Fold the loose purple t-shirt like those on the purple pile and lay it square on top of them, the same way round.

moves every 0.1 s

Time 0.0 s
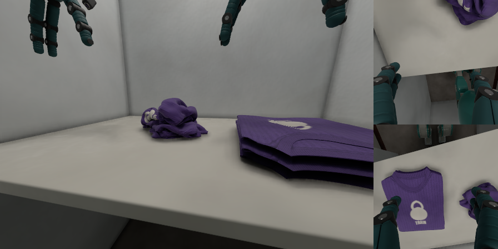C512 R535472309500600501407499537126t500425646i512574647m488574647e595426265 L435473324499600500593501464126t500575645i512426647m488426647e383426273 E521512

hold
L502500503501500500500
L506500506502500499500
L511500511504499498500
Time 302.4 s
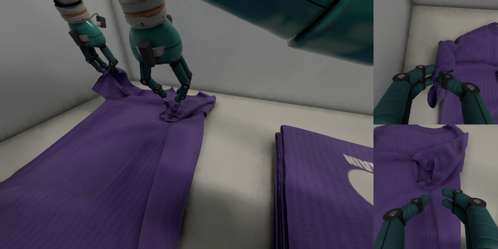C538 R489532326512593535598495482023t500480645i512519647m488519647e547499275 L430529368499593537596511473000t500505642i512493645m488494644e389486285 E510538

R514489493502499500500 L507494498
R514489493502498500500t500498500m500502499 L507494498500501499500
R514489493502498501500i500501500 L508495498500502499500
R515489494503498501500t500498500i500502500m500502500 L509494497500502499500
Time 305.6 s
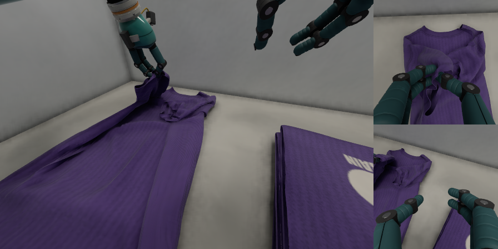C538 R536505312497582557600500504046t500468646i512531647m488531647e599494263 L475529354519591536589500454000t500505642i512493645m488494644e403491291 E510538

L514507496e509509501
L513507496501501500500
L513510495501502500500
L512510496
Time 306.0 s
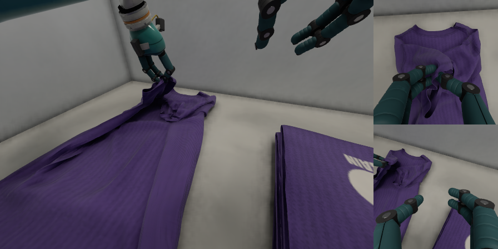C538 R536504312497582557600500504046t500468646i512531647m488531647e600494262 L481532352520591537588500452000t500505642i512493645m488494644e407495291 E510538

R500500500 L512512496500501499500
L512513496500502500500
L512513496500502500500
L512513496
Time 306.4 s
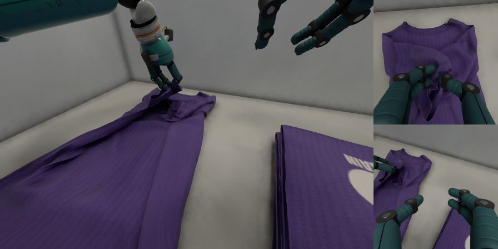C538 R536504312497582557600500504046t500468646i512531647m488531647e600495262 L486538350521591536587500450000t500505642i512493645m488494644e410497291 E510538

L511515496501501500500
L510516496501502500500
L509515497
L507513498500501500500
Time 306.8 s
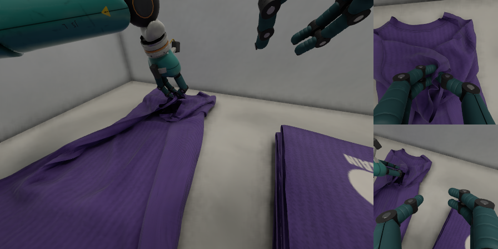C538 R536504312497582557600500504046t500468646i512531647m488531647e600495262 L490544349522591536586500449000t500505642i512493645m488494644e413501291 E510538

L506510498500501500500
L504506499
L502503499
hold
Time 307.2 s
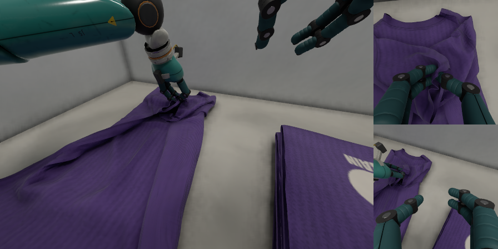C538 R536504312497582557600500504046t500468646i512531647m488531647e600495262 L492547348522591536585500448000t500505642i512493645m488494644e414502291 E510538

L500500500
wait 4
L501502498
L501505496
L502506495
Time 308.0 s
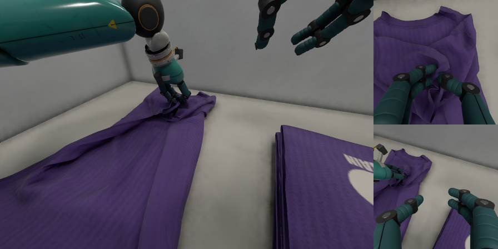C538 R536504312497582557600500504046t500468646i512531647m488531647e600495262 L492548347522591536585500448000t500505642i512493645m488494644e414503290 E510538

L502505495
L501503497
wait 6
Lt500487492i500511494m500510495
Lt500506500i500495500m500494500
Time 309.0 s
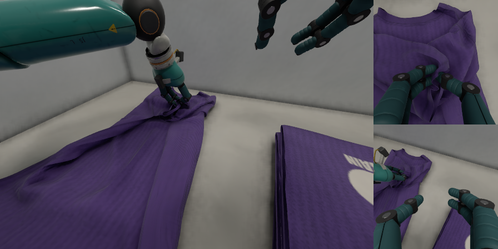C538 R536504312497582557600500504046t500468646i512531647m488531647e600495262 L493549346522591536585500448000t500505642i512493645m488494644e414504290 E510538

Lt500519503i500483502m500482502
Lt500522503i500481502m500480502
Lt500518503i500484502m500484502
Lt500507501i500493501m500493501
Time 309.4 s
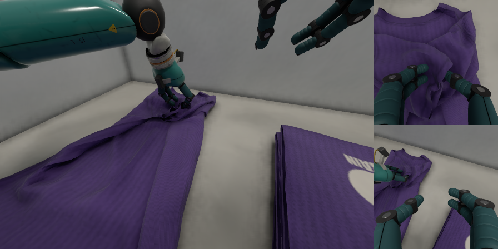C538 R536504312497582557600500504046t500468646i512531647m488531647e600495262 L493549346522591536585500448032t500525645i512476646m488476646e414504290 E510538

Li500498500m500499500
hold
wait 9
L500497500
L500493499m500499500
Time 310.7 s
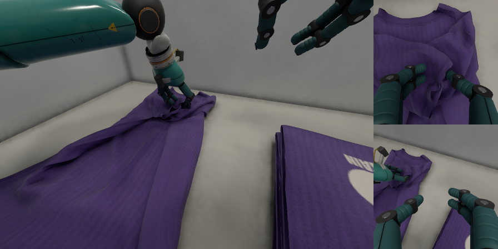C538 R536504312497582557600500504046t500468646i512531647m488531647e600495262 L493548346522591536585500448035t500527645i512475647m488475646e414503290 E510538

L500487499
L500483499t500501500i500499500
L499480499
L499478498m500499500
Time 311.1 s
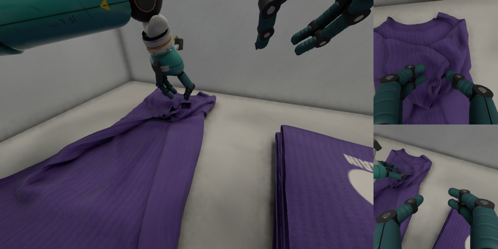C538 R536504312497582557600500504046t500468646i512531647m488531647e600495262 L492541346522591536585500448036t500527645i512474647m488474646e413500291 E510538

L498478497501500499500t500501500i500499500
L497479497502499498500i500499500m500499500e495496500
L496479497502499499500
L495479496502499499500t500501500i500499500m500499500
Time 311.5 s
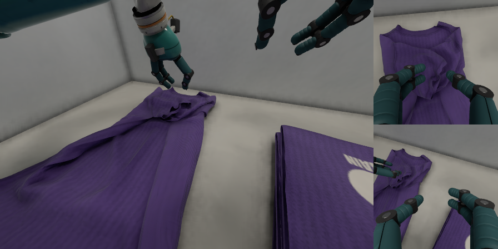C538 R536504312497582557600500504046t500468646i512531647m488531647e600495262 L491531344523589539586500449038t500528645i512473647m488473646e411498292 E510538

L494479495i500499500
L493480495502500499500t500501500i500499500m500499500
L493479495502500499500i500499500
L491480495502499499500t500501500i500499500m500499500
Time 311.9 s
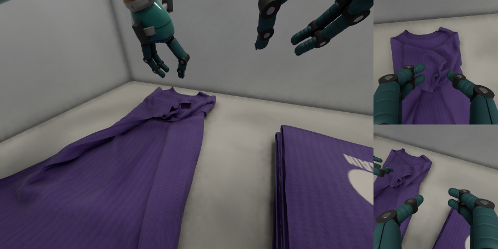C538 R536504312497582557600500504046t500468646i512531647m488531647e600495262 L488522342524588542586500449040t500529645i512472647m488472646e407494292 E510538

L490480494502499499500
L489481493501499499500t500501500i500499500m500499500
L488481493501499499500m500499500
L487481493502499498500t500501500i500499500m500499500
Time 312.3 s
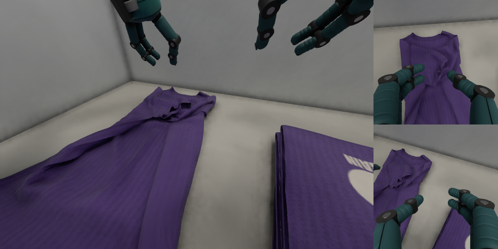C538 R536504312497582557600500504046t500468646i512531647m488531647e600495262 L483514339525586544587500451041t500530645i512471647m488471646e402490291 E510538

L486482492502499499500i500499500m500499500
L485482492502499499500t500501500i500499500m500499500
L484482492502499499500i500499500m500499500
L483482492502499499500t500501500i500499500m500499500
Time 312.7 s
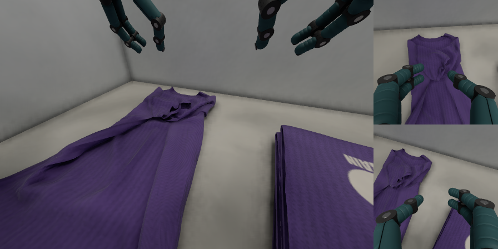C538 R536504312497582557600500504046t500468646i512531647m488531647e600495262 L476506335526584548588500452043t500531645i512470647m488470646e395487288 E510538

L483482491i500499500m500499500e485495492
L482484491502500499500e484495491
L483486491502499499500
L485488492501499499500t500501500i500499500m500499500
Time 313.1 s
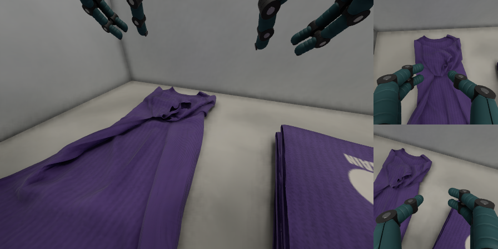C538 R536504312497582557600500504046t500468646i512531647m488531647e600495263 L468499331527582550588500453044t500531645i512470647m488470646e388484284 E510538

L488490494
L492494496501500499500
L496497498
L499499499500500500500
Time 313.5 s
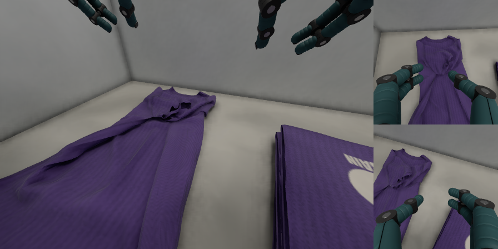C538 R536504312497582557600500504046t500468646i512531647m488531647e600494263 L465497330527581551588500453046t500532645i512469647m488469646e384482282 E510538

L500500500
hold
hold
B494501500
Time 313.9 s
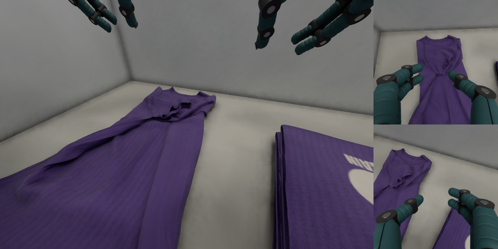C538 R536504312497582557600500504046t500468646i512531647m488531647e600494263 L465497330527582551588500453046t500532645i512469647m488469646e384482282 E510538

B484503500
B473505500
B463507500
B453509500
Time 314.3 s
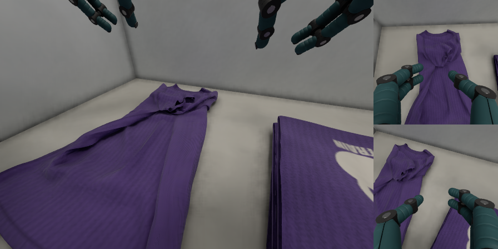C538 R537503307498582557600500504046t500468646i512531647m488531647e601493259 L466495325527582550588500453046t500532645i512469647m488469646e385480280 E510538

B446510500
B441511500
B437512500
B435512500
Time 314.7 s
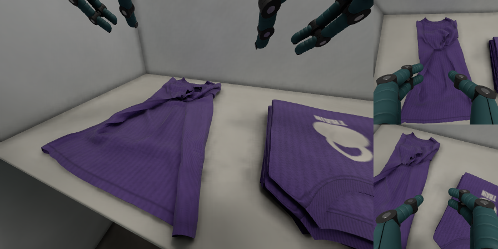C538 R537504306498582557600500504046t500468646i512531647m488531647e601494259 L466496324527582551588500452046t500532645i512469647m488469646e386481280 E510538

B436512500
B439512500
B443511500
B449509500
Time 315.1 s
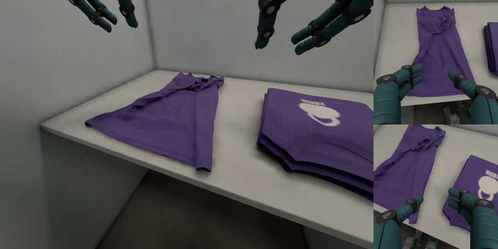C538 R540499305497582557600500505046t500468646i512531647m488531647e605490258 L469492322527582551589500453046t500532645i512469647m488469646e389477277 E510538

B457508500
B466506500
B477504500
B488503500
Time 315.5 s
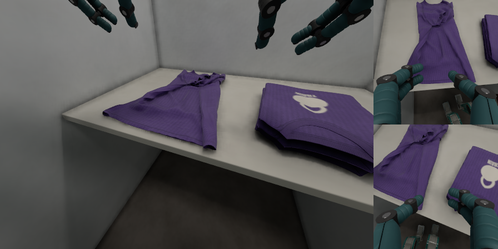C537 R539503307499582558600500502046t500468646i512531647m488531647e602494257 L468496326528582551587500451046t500532645i512469647m488469646e387481281 E510538

hold
R501501503
hold
hold
